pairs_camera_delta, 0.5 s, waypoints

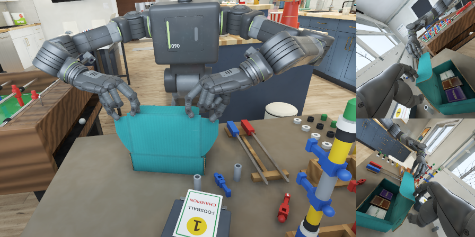R -143 -15 568, 40 86 32, 86 -24 -44, 47, tips 14 17 124, 24 82 125, 6 77 125, -10 40 66, -22 39 59. L 62 -10 536, -33 85 41, 94 25 23, 46, tips 15 -18 124, 24 -81 125, 6 -76 125, -9 -40 65, -21 -39 58. Base. Camera 450, -5 -87 -48

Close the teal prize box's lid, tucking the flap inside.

R: position x=+3 y=+5 z=+9 rotation rx=-0.1 ry=+14.0 rz=+7.7 grip=-6 thumb thumb_x=+1 thumb_y=+2 thumb_z=+0 index index_x=-1 index_y=-5 index_z=+0 middle middle_x=+0 middle_y=-3 middle_z=+0 ring ring_x=+0 ring_y=+0 ring_z=+0 little little_x=+0 little_y=+0 little_z=+0 | L: position x=-1 y=+6 z=+7 rotation rx=-1.7 ry=-9.6 rz=-5.2 grip=-26 thumb thumb_x=+1 thumb_y=-20 thumb_z=-4 index index_x=-1 index_y=+10 index_z=-1 middle middle_x=+0 middle_y=+9 middle_z=-2 ring ring_x=+0 ring_y=+0 ring_z=-3 little little_x=+0 little_y=+0 little_z=-1 | base forward=+0 left=+0 turn_left=+0.0
